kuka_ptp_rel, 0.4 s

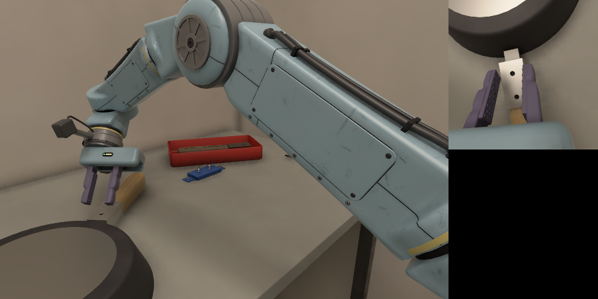R joints -1 54 0 61 -109 -117 -96, 633 109 60, -45 52 -73, 76 65 -1, 29. Torso joints 431. Camera 140 272 293, 68 -67 -31, -70 -71 -1

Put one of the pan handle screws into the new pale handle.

PTP_REL {A1 -2.11, A2 -7.11, A3 -9.83, A4 9.58, A5 -5.34, A6 15.07, A7 3.49}
GRIP(17.6)
